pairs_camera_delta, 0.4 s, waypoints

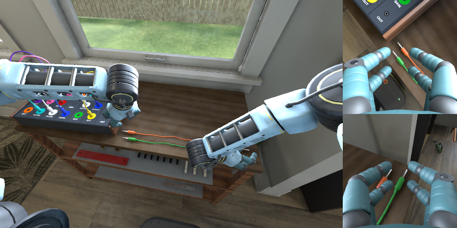R 271 140 512, 87 12 49, 26 72 -64, 25, tips 19 -20 132, 19 21 131, -19 21 131, -19 -21 131. L -176 9 506, -32 33 89, 74 -50 45, 29, tips 18 23 131, 19 -22 131, -19 -23 131, -19 23 131. Base. Camera 538, 0 -67 -75

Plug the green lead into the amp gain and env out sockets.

R: position x=+15 y=+21 z=+30 rotation rx=+1.9 ry=+5.2 rz=-3.5 grip=+1 thumb thumb_x=+0 thumb_y=+0 thumb_z=+0 index index_x=+0 index_y=+0 index_z=+0 middle middle_x=+0 middle_y=+0 middle_z=+0 ring ring_x=+0 ring_y=+0 ring_z=+0 | L: position x=+0 y=+0 z=+0 index index_x=+0 index_y=+0 index_z=+0 middle middle_x=+0 middle_y=+0 middle_z=+0 ring ring_x=+0 ring_y=+0 ring_z=+0 | base forward=+0 left=+0 turn_left=+0.0
